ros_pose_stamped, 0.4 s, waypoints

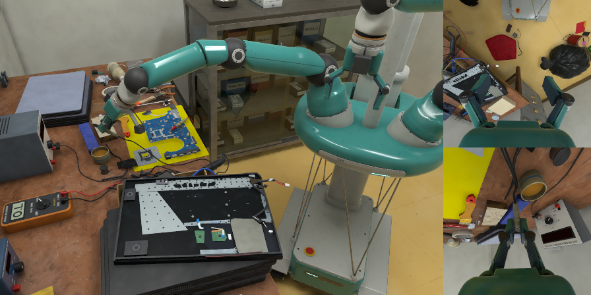R 509 -765 861, 6 -62 -78, 98 -9 15, 10. L 433 -76 1075, 0 0 -100, 0 100 0, 96. Camera 1176 -70 1465, -73 -32 -61, -41 91 1
right_pose: {position: {x: 0.5092, y: -0.7653, z: 0.8608}, orientation: {x: 0.715, y: 0.618, z: -0.191, w: 0.267}}
right_gripper: {position: 0.0102}
left_pose: {position: {x: 0.4326, y: -0.0764, z: 1.0746}, orientation: {x: 0.000, y: -1.000, z: 0.001, w: 0.000}}
left_gripper: {position: 0.0960}

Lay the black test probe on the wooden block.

right_pose: {position: {x: 0.4359, y: -0.8339, z: 0.8383}, orientation: {x: 0.715, y: 0.617, z: -0.193, w: 0.264}}
right_gripper: {position: 0.0000}
left_pose: {position: {x: 0.4323, y: -0.0763, z: 1.0746}, orientation: {x: 0.000, y: -1.000, z: 0.001, w: 0.000}}
